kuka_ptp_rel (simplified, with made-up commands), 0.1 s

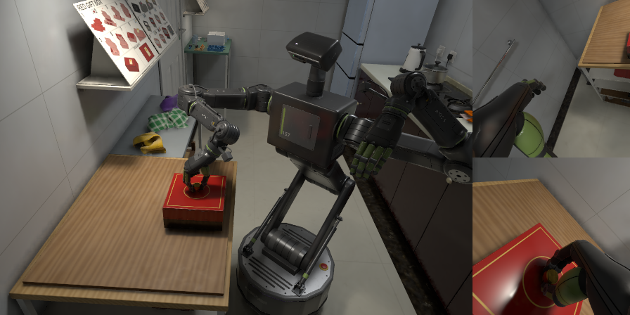R joints 97 31 -94 108 62 -101 110, 501 -131 119, -1 1 -100, 81 -58 -1, 12, tips 15 32 124, 23 60 125, 7 57 125, -10 43 56, -22 42 51. L joints 128 80 -69 125 103 -109 46, 302 330 342, -1 1 -100, -100 0 1, 96, tips 15 30 113, 21 -123 113, 4 -124 114, -12 -124 110, -29 -119 91. Torso joints 333. Base. Camera 1077 525 798, -64 -54 -54, -67 74 4

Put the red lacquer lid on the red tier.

R: GRIP(0.0)
R: SET_thumb({thumb_x -1.3, thumb_y -4.2, thumb_z 2.1})
R: SET_index({index_x 0.2, index_y 1.6, index_z 0.7})
R: SET_middle({middle_x -0.1, middle_y 1.9, middle_z 1.7})
